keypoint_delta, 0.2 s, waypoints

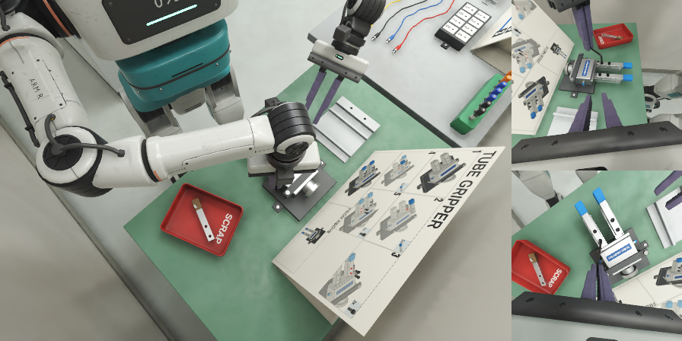R 62 613 194, 1 100 0, 100 -1 8, 4. L 157 610 373, -33 74 -58, -87 0 50, 24. Base. Camera 703, 2 94 34, 100 -3 0

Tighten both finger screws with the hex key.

R489500500503500504494500497 L500500500 B500500500
